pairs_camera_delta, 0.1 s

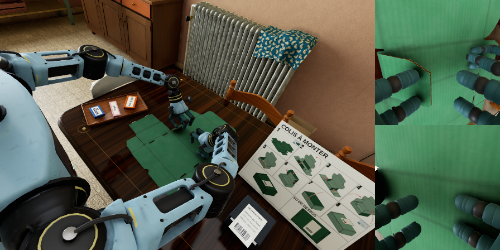R 42 96 889, -46 25 85, 50 87 1, 38, tips 19 -28 112, 19 26 112, -19 26 112, -19 -28 112. L -16 13 902, 25 90 37, 63 14 -76, 39, tips 19 28 112, 19 -27 113, -19 -28 113, -19 27 112. Base. Camera 715, 13 -68 -72

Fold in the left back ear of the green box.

R: position x=+0 y=-3 z=-4 rotation rx=+0.3 ry=-0.3 rz=+0.3 grip=+5 thumb thumb_x=+0 thumb_y=+0 thumb_z=-1 index index_x=+0 index_y=+7 index_z=+3 middle middle_x=+0 middle_y=+7 middle_z=+4 ring ring_x=+0 ring_y=+0 ring_z=+0 | L: position x=+5 y=+30 z=+18 rotation rx=-0.2 ry=+0.2 rz=-0.3 grip=+3 thumb thumb_x=+0 thumb_y=+0 thumb_z=+0 index index_x=+0 index_y=-4 index_z=+2 middle middle_x=+0 middle_y=-1 middle_z=+0 ring ring_x=+0 ring_y=+0 ring_z=+0 | base forward=+0 left=+0 turn_left=+0.0
